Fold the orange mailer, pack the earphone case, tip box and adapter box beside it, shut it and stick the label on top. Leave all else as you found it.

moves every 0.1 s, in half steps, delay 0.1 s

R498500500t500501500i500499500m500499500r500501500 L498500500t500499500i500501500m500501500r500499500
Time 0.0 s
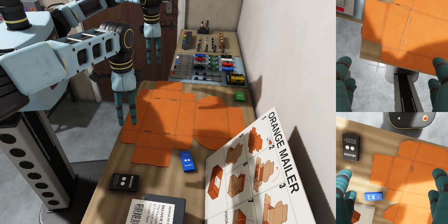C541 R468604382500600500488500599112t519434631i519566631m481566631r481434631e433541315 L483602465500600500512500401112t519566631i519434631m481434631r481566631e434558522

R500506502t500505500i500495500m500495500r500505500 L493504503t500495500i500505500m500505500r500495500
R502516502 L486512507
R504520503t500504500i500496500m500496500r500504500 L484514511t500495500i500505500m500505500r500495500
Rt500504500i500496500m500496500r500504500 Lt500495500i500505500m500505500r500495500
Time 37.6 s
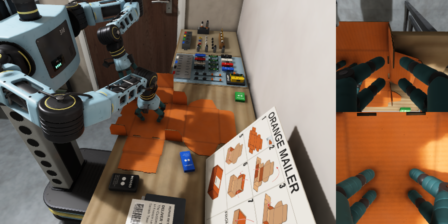C541 R481649421504597525599500486049t518467631i519533631m481533631r481467631e438582345 L461630455533594495514500599020t519518631i519482631m481482631r481518631e457573532

Rr500495501 L498546500
L498532498t500495500i500505500r500496500
L500514498t500495500i500505500m500505500r500496500
Lt500495500i500505500m500505500r500496500
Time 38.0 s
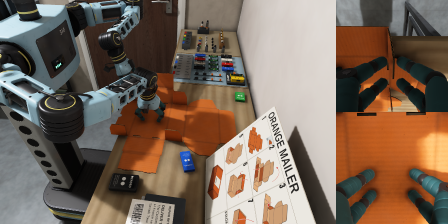C541 R482649421504597525599500486049t518467631i519533631m481533631r481467631e438582345 L461636455533594495514500599010t519513631i519487631m481486631r481514631e457576531

Lt500495500i500505500m500505500r500496500
L502498498t500495500i500505500m500505500r500496500
L507494497t500495500i500505500m500505500r500496500
L513488496t500500499i500500499m500504500r500496500
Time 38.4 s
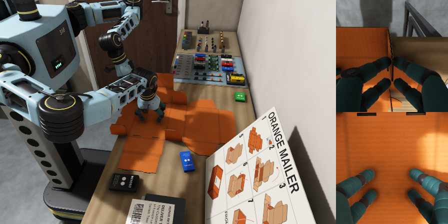C541 R482649421504597525599500486049t518467631i519533631m481533631r481467631e438582345 L461637455533594495514500599000t519508632i519491631m481492631r481509631e457576531

L529482496t500501499i500500499m500503500r500496500
Rm500502500 L544480493498500498500t500494498i500508497m500506498r500495498
L555484491t500486494i500520491m500517490r500484491
L559490489499500496500t500479489i500529483m500527482r500474483e501492496
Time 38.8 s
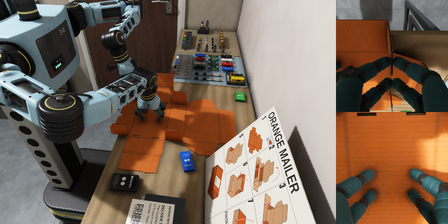C541 R481649421504597525599500486049t518467631i519533631m481533631r481467631e438582345 L466634454534594495514500599000t519507631i519492631m481494631r481507631e457575532

L563500490t500479488i500531480m500529480r500472481e503496496
Rr500494501 L565508491m500528481e504498493
L563518490499500496500
L561526492
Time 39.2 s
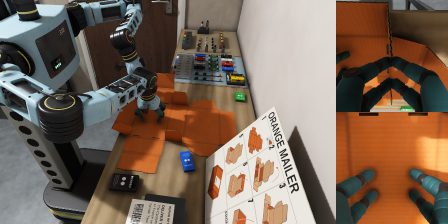C541 R482649421504597525599500485049t518467631i519533631m481534631r481469631e438582345 L476633452534594495514500599000t519505631i519493631m481496630r481506630e458574531

Rm500500501r500492501 L555538493
L550544494501500496500
Rm500499501r500491501 L536540495
L521530496501500496500
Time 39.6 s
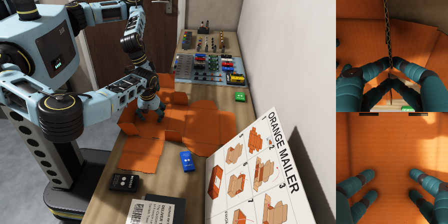C541 R482649421504597525599500485049t518467631i519533631m481534631r481468631e438582345 L485638451535593495514500599000t519505630i519493631m481496630r481506630e458576529

R496516499
Rr500492502 Lt499485492i500524487m500522487r500479488
Lt500495497i500509496m500508496r500492496
L498502500t500501500i500499500m500499500r500501500
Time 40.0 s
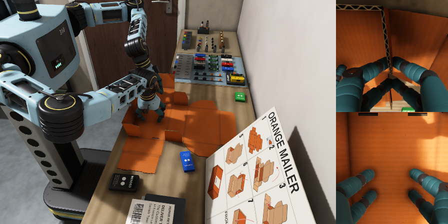C541 R482649421504597525599499485049t518467631i519533631m481533631r481468631e438582345 L487640451536593495514500599000t519506630i519493631m481496630r481506630e459577528

Rr500491502 L498494502t500503500i500497500m500497500r500503500
L496484501t500505500i500495500m500495500r500505500
L494458501t500511500i500489500m500489500r500509500
L498436500i500492500
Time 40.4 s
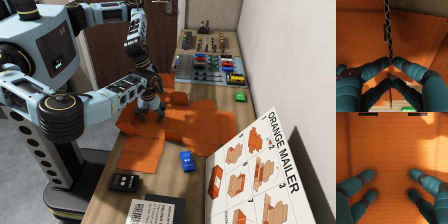C541 R482649421504597525599500485049t518467631i519533631m481533631r481468631e438581345 L487639451537593495514500599005t519510631i519489631m481492631r481510630e458576529

Rr500491501 L531444500501500506500t500506500
Rm500499500 L569468500502500513500m500496500r500503500e507484483
Rr500490501 L601494494503500517500e515492464
L615506486502500519500
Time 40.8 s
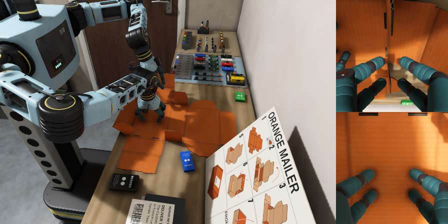C541 R482649421504597525599500485049t518467631i519533631m481533631r481468631e438581345 L493631451533594495514500599020t519518631i519482631m481483631r481517631e459573527

L617506476503500517500
L616500472503500517500
L607504473501500515500
L592510478501500515500
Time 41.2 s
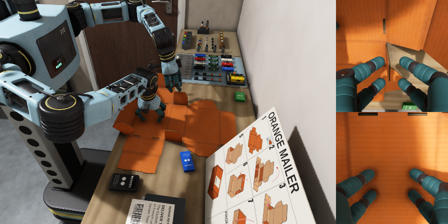C541 R482649421504597525599500485049t518467631i519533631m481533631r481467631e438581345 L512632448522598497514500599020t519518631i519482631m481482631r481517631e464574514

Rm500500501 L562512486
hold
hold
L502500500
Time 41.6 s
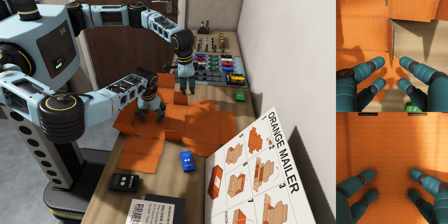C541 R482649421504597525599500485049t518467631i519533631m481533631r481467631e438581345 L522633445516599497514500599020t519518631i519482631m481482631r481517631e465576507

Rr500490502
hold
L500500498
L504500493500504500500
L504512491
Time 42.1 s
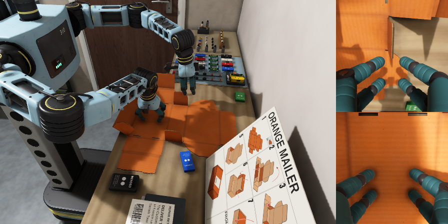C541 R482649421504597525599500485049t518467631i519533631m481533631r481468631e438581345 L522633445517599497514500599020t519518631i519482631m481482631r481517631e465576506

Rr500489501 L504534493
L503546496t500496500i500505500m500505500r500496500
L500540500
L498524500t500496500i500505500m500505500
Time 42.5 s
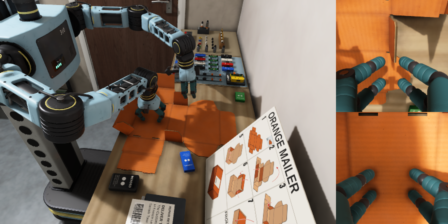C541 R482649421504597525599500485049t518467631i519533631m481533631r481467631e438581345 L523639444517599497516500599014t519515631i519485631m481485631r481515631e465579505

Lt500496500i500505500m500505500r500496500
Rr500489501 Lt500496500i500505500m500505500r500496500
L498498500t500496500i500505500m500505500
L496494501t500496500i500505500m500505500r500496500
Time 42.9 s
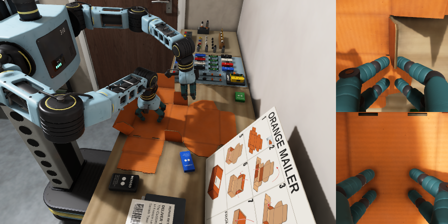C541 R482649421504597525599500485049t518467631i519533631m481533631r481467631e438581345 L523640444517599497516500599004t519511631i519490631m481490631r481511631e465579505

L492488500t500496500i500505500m500505500r500496500
L483480503501500496500t499496500i500505500m500504500e499486516
L468472506498500489500t499501500i500500499r500496500e496476540
Rr500489501 L454468507498500481500t500499500i500503499r500499500
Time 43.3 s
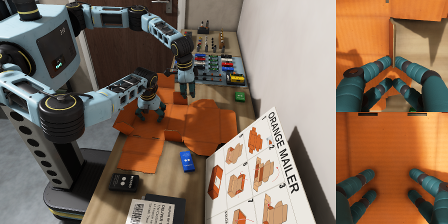C541 R482649421504597525599500485049t518467631i519533631m481533631r481467631e438581345 L521638445519598497516500599001t518509632i519492632m481494631r481508631e465577508

Rr500489501 L443472509496500477500t500491496i500515493m500513494r500488495
L439478510495500475500t500483491i500525486m500523486r500478487
L437486510495500473500t500479487i500531479m500530479r500471480
L435494509495500473500i500530480r500472481
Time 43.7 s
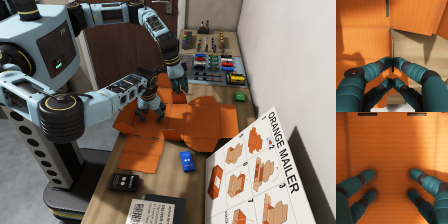C541 R482649421504597525599500486049t518467631i519533631m481531631r481465631e438581345 L512634446534594495516500599000t518507630i519494631m481496631r481506630e462574519

Rm500502500 L435500509495500473500t501480489
Rm500504500r500494501 L435510509497500475500m500528480
Rr500496501 L435522509497500475500
R498508498m500506501r500497501 L444528507498500479500
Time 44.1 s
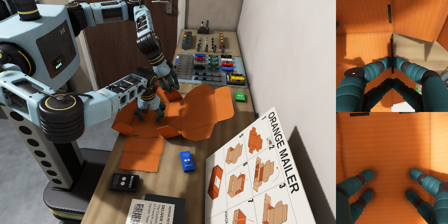C541 R481649421503597525599500486049t518467631i519533631m481530630r481462631e438582345 L502633448549587492516500599000t518507630i519494631m481496631r481506630e460574526

R501494496502504498500m500506501r500498501 L460530504497500485500
R503466495r500498501 L481526502
R505428497m500505501r500499501 L493522503500500498500
R503412496508504500500m500499500r500504500
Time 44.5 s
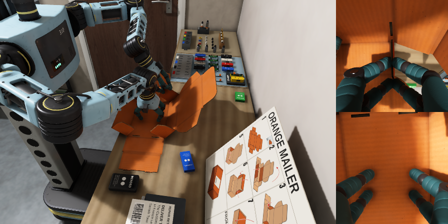C541 R482645421504597526599500484049t518467631i519533631m481535631r481461632e437580344 L497634448555583490516501599000t518506630i519494631m481496631r481506630e459575528

R497422493522506500500r500506499
R497448483536508503500e456500444
R495466473544508503500
R495476464547508501500
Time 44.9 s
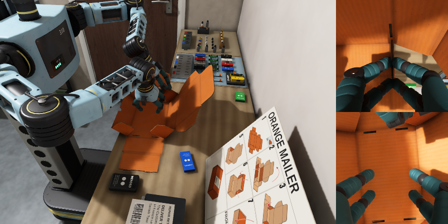C541 R481634419505591541598503481049t518467631i519533631m481534631r481466631e432579336 L496634448555583490516501599000t518506630i519494631m481496631r481506630e459575528

R491484462547508501500
R492488460547508501500
R492490460546508503500
R492492458548510504500
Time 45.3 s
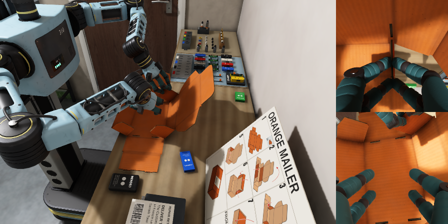C541 R480631413507577563597510478049t518467631i519533631m481534631r481467631e420584327 L496634448555583491516501599000t518506630i519494631m481496631r481506630e459575528

R492494458548510504500
R492494458547510501500
R494492458547510501500
R498488461547510501500
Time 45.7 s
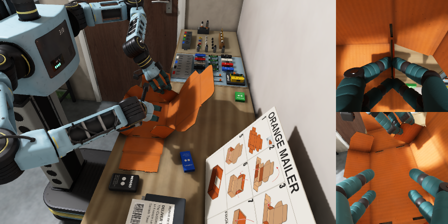C541 R478629406510558581596517476049t518467631i519533631m481534631r481467631e409589321 L496634448555583491516501599000t518506630i519494631m481496631r481506630e459575528

R502486462547508501500
R505486462547508501500
R508490461544508503500
R507494467534506503500
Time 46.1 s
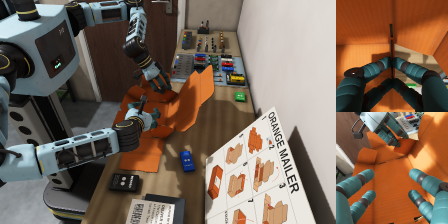C541 R479626399514535593594524477049t518467631i519533631m481534631r481467631e402593319 L496634448555583491516501599000t518506630i519494631m481496631r481506630e459575528

R506498479520504500500
R504500493510502500500
hold
hold
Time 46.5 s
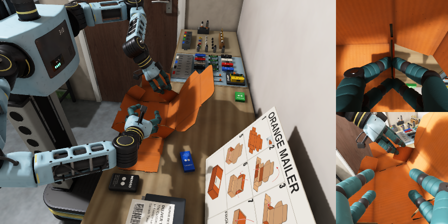C541 R480625397515526595594527478049t518467631i519533631m481534631r481467631e401594319 L496634448555583491516501599000t518506630i519494631m481496631r481506630e459575528

R500500502
R502498502
R514492503498492500500
R530486502498488500500e537518520
R549490500500488500500
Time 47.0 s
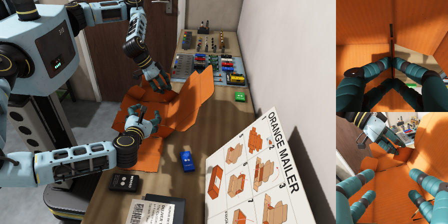C541 R480625397514526596594526479049t518467631i519533631m481534631r481467631e404595320 L496634448555583491516501599000t518506630i519494631m481496631r481506630e459575528

R560502498
R549514498
R529522500
R510524502e506520511
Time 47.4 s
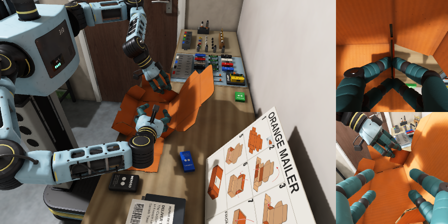C541 R489625396509525596595527484049t518467631i519533631m481534631r481467631e411599325 L496634448555583491516501599000t518506630i519494631m481496631r481506630e459575528

R500524502e499516506
R500516502e497516505
hold
R493510503 L502516502
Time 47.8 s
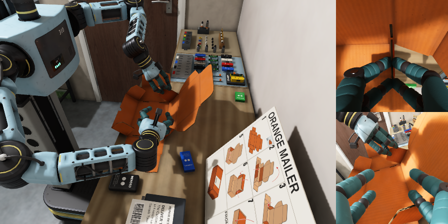C541 R489627396510525596595526483049t518467631i519533631m481533631r481467631e411601326 L496634448555583491516501599000t519506630i519494631m481496631r481506630e459575528

R487510504 L493516503
R481512504499500504500 L487516505
R478512506 L480516506
R475512505 L476514505
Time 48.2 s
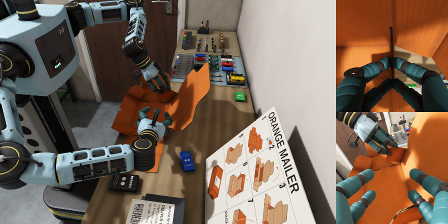C541 R488628396510526596595525483049t518467631i519533631m481532631r481467631e409601325 L494635448556583491516500599000t519506630i519494631m481496631r481506630e459576529

R475514505 L475514503
R479514504 L479512502i500531479
hold
R491512502m500502500
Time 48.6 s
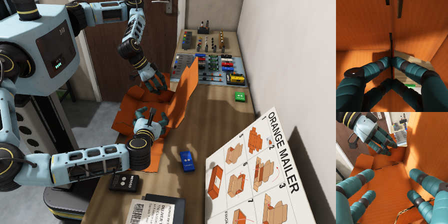C541 R485628397511527596595524483049t518467631i519533631m481532631r481467631e406600324 L491636449557582491516501599000t519506630i519493632m481496630r481505629e458577529

hold
Rm500502501 Lt499482489i500533477r500476486
hold
Rm500503501 Lt499484491i500530480m500526483r500478487
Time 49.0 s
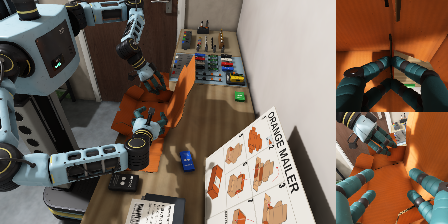C541 R484628397510527596595524483049t518467631i519533631m481532631r481467631e406600324 L491636449557581491515501599000t519506630i519493632m481495630r481504628e458577529

L500504500t500492496i500515493m500513493r500490495
L500500498t501500500i500499500m500500499r500501500
R493512503 L501496496t500503500i500497500m500499499r500503500
R491512504503496505500m500503501 L503490496t500504500i500496500m500497500r500505501
R486514507e503508505 L502472498t500510500i500489499m500491500r500511502e500480500
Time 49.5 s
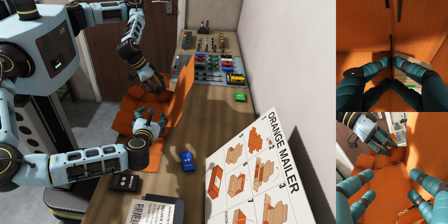C541 R484628397510527596595524483049t518467631i519533631m481532631r481467631e406600323 L491636449556583491516500599002t519508630i519490632m481492631r481506628e459576529

R482514509m500505501e496502499 L500448500t500510500i500491499m500491500r500509502e497470504
R476518507 L475438505500498508500t500506501i500494499r500508502e495464503
R474520507m500508501 L439444508503496517500m500496500
R478518506 L405462514503492525500r500503501
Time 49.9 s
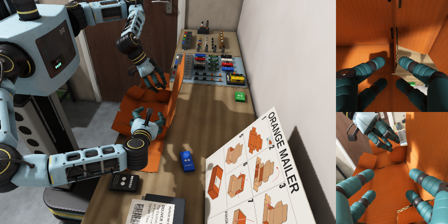C541 R481629397509526596596525485049t518467631i519533631m481529631r481467631e404601322 L489628449554584491515501599020t519518631i519482631m481484631r481515630e458571529

R485514505501500504500m500510501 L389480516504490529500t499500500r500502501
R491510502m500511501 L388500518505490527500
Rm500512500 L396516518505492525500
Rm500512500 L424520513504494519500
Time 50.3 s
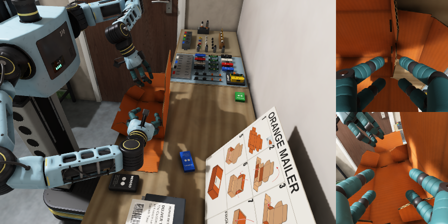C541 R479630398509526596596525485049t518467631i519533631m481530631r481467631e403601322 L471625451541591495510501599020t518518631i519482631m481482631r481518631e458570529

Rm500512500 L456514507
hold
Rm500512500
hold
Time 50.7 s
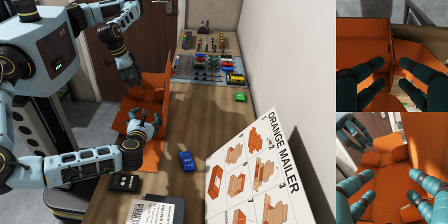C541 R479630398509526596595525485049t518467631i519533631m481531631r481467631e403601322 L464627452535594497508500600020t518518631i519482631m481482631r481518631e458571529

Rm500513500
hold
Rm500514501
L502502502
hold
Rm500514500
Rm500515500
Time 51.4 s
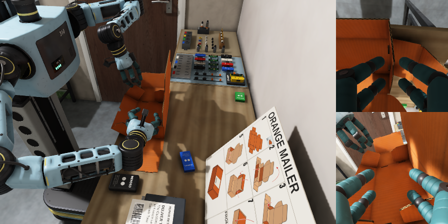C541 R479630398509526596595525485049t518467631i519533631m481532631r481467631e403601322 L464627453535594497508500600020t518518631i519482631m481482631r481518631e458571529

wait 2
L500524500
Rm500516500 L500544500t500495500i500506500m500505500r500495500
L500548502
L502532502t500495500i500506500m500505500r500495500
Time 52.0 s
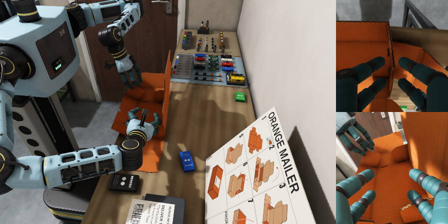C541 R479630398509526596595525485049t518467631i519533631m481532631r481467631e403601322 L464632453535594497508500600013t518514631i519485631m481485631r481515631e458574529

Rm500516500 Lt500495500i500506500m500505500r500495500
L502506500t500495500i500506500m500505500r500495500
Rm500517500 Lt500495500i500506500m500505500r500495500
L502500498t500495500i500506500m500505500r500495500
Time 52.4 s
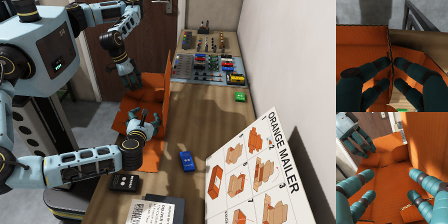C541 R479630398509526596595525485049t518467631i519533631m481532631r481467631e403601322 L464634453535594497508500600001t518509631i519491632m481491631r481510631e458575529

L508500500498502498500t500499500i500501500m500505500r500495500
Rm500517500 L516500499t500494497i500510495m500507496r500493496
Rm500517500 L531502498499500494500t500483490i500526484m500522486r500478486
L544502496500500492500t500474483i500538471m500534473r500466473
